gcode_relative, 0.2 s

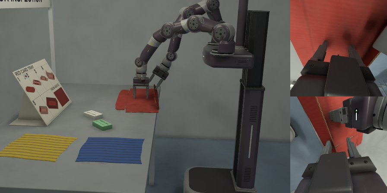R 458 -70 75, 53 3 -85, 85 4 53, 51. L 523 6 15, 0 0 -100, -100 -6 0, 70. Base. Camera 266 2083 580, 11 -96 -26, -99 -11 1

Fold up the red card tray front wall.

T1 G91 G1 X-13.5 Y-0.9 Z3.7 A0.0 B0.8 C0.1 S50.2
T2 G91 G1 X0.0 Y0.0 Z0.0 A0.0 B0.0 C0.0 S70.3
